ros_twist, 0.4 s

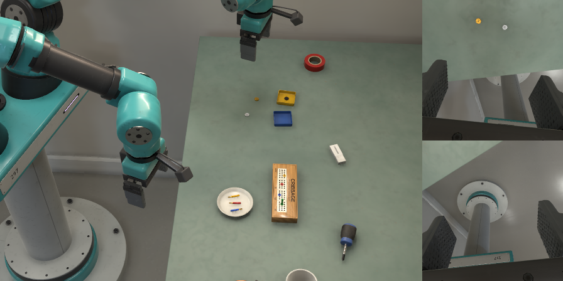R 603 -223 236, 0 0 -100, 0 -100 0, 94. L 654 291 236, 0 0 -100, 0 -100 0, 94. Camera 1067 -932 1297, -27 61 -74, 92 39 -1

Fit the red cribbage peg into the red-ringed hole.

right_twist: {linear: {x: 0.026, y: 0.037, z: -0.022}, angular: {x: 0.00, y: 0.05, z: 0.07}}
right_gripper: {position: 0.094}
left_twist: {linear: {x: 0.000, y: 0.000, z: 0.000}, angular: {x: 0.00, y: 0.00, z: 0.00}}
left_gripper: {position: 0.094}
